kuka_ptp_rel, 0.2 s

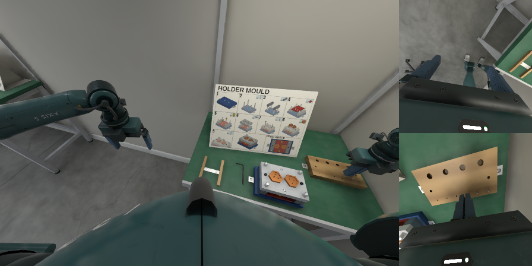R joints 22 88 -43 84 90 -68 11, 350 -583 65, 0 -1 -100, -27 -96 1, 2. L joints 80 60 -85 117 -96 89 -123, 400 247 161, 0 0 -100, 0 -100 0, 110. Torso joints 428. Base. Camera 108 1 555, 67 1 -74, 1 -100 0

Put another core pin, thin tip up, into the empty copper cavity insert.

R: PTP_REL {A1 -0.58, A2 4.20, A3 -0.08, A4 9.91, A5 0.28, A6 0.63, A7 7.56}
R: GRIP(0.0)
L: PTP_REL {A1 0.01, A2 -0.05, A3 0.00, A4 -0.03, A5 0.00, A6 0.02, A7 0.01}
